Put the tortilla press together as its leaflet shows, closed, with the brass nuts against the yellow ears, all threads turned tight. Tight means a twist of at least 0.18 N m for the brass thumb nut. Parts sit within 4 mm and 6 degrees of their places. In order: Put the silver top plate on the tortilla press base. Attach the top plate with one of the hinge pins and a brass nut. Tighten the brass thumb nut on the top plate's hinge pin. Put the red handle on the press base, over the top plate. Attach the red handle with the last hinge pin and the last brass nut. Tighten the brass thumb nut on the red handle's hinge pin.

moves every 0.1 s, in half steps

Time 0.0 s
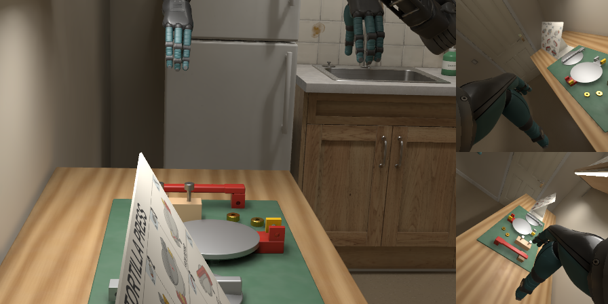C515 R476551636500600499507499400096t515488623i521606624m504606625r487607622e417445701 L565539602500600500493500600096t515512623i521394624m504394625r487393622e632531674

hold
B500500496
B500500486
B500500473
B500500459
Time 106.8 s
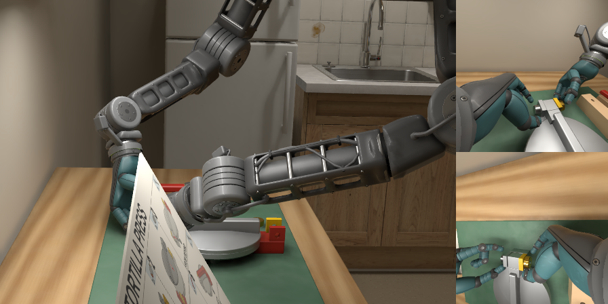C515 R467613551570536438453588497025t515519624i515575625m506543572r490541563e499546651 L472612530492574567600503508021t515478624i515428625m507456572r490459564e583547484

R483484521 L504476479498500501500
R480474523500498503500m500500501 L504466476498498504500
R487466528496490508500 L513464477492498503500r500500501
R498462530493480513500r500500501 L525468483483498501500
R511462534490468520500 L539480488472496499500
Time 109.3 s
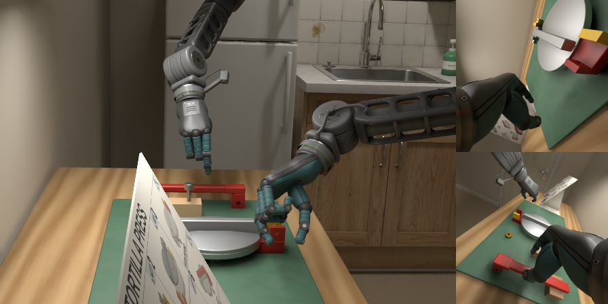C515 R492600599518598501504501400025t515519624i515574625m506543574r490541566e502511698 L526604511506574433599501510020t515478624i515428626m507456574r490459566e629537519

R504502505498494504500
R500502500
hold
hold
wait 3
L498498501
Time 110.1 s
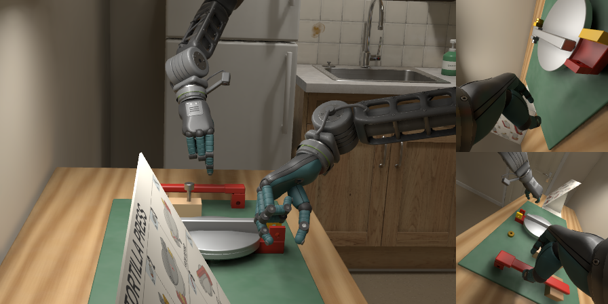C515 R493601600516599501507500400025t515519624i515574625m506543574r490541566e502510699 L526604511507574433599501510020t515478624i515428626m507456574r490459566e629537519

hold
hold
hold
R500510500
R502522499
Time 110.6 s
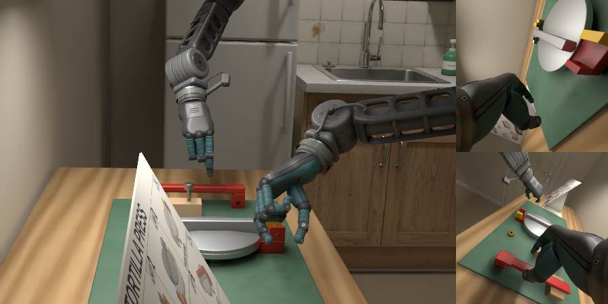C515 R493602600516599501507500400025t515519624i515574625m506543574r490541566e502511699 L526604512507574433599501510020t515478624i515428626m507456574r490459566e629537519

R502534499
R500540497
R500538500
R502528499
R500518500
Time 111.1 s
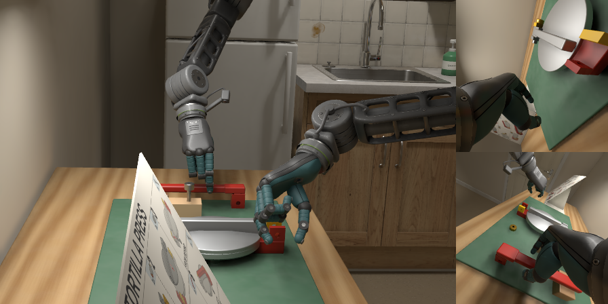C515 R493611600517599501507500400025t515519624i515574625m506543574r490541566e504516696 L526604512507574433599501510020t515478624i515428626m507456574r490459566e629537519

R500510500
R498506501
hold
R500500500
hold
Rt500505500i500495500
hold
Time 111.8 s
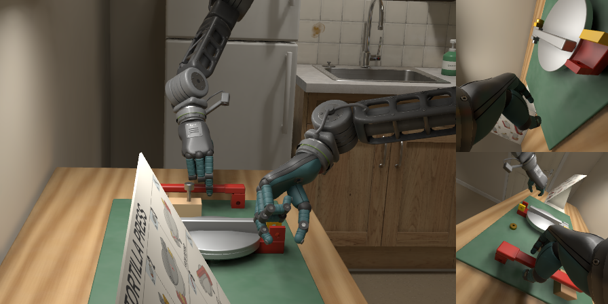C515 R493612600516599501507500400023t515520624i515573625m506543574r490541566e504517695 L526604512507574433599501510020t515478624i515428626m507456574r490459566e629537519

Ri500495500
Rt500504500i500495500
Rt500504500i500495500
Rt500504500i500495500
Rt500504500i500494500
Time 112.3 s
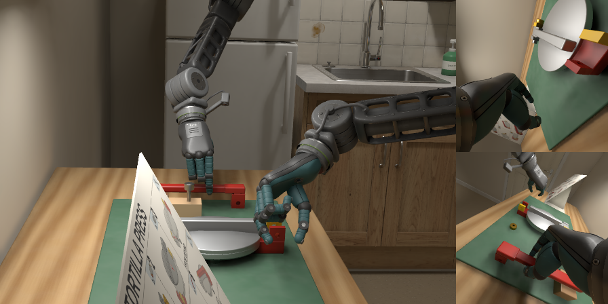C515 R493612600516599501507500400013t515527624i515565626m506543574r490541566e504517695 L526604512507574433599501510020t515478624i515428626m507456574r490459566e629537519

Rt500504500i500494500
Rt500504500i501494500
Rt500504499i501494498
Rt501514496i502486495m500500498r500500497
Rt502524491i504478490m500500497
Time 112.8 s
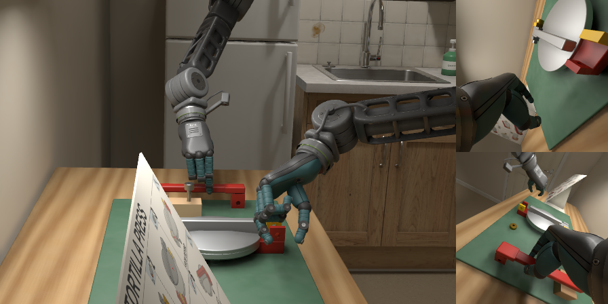C515 R493612600516599501507500400008t515529624i515561625m506543573r490541565e504517695 L526604512507574433599501510020t515478624i515428626m507456574r490459566e629537519

Rt502526490i504476489m500500497r500500497
Ri504475489m500500497r500500497
Rm500500497r500500497
Rt505524491i495475488m500500497r500500497
Rt509523492m500500497r500500497
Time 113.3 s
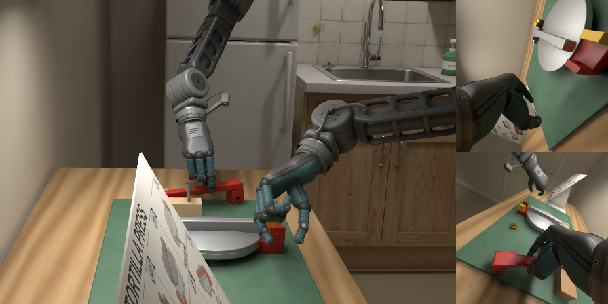C515 R493612600516599501507500400005t510532623i520561625m506543568r490541560e504517695 L526604512507574433599501510020t515478624i515428626m507456574r490459566e629537519

hold
Rt512524491i501475489m500500497r500501497
hold
R498496501t514524491m500500497
Ri504475490m500501498r500501499
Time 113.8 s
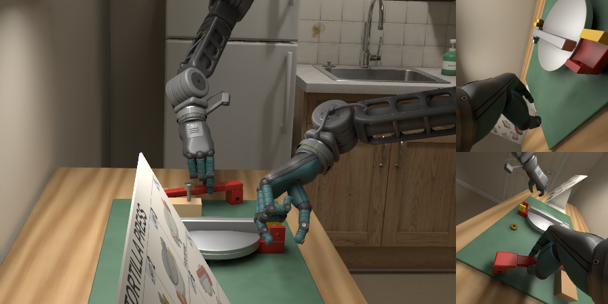C515 R493612599517599501507500400006t509531623i516561625m507544564r490542557e504517695 L526604511507574433599501510020t515478624i515428626m507456574r490459566e629537519

hold
Rt516525491i504476490m500501499r500501499
hold
R497494502t515525491i502474489
R500484500i492472485
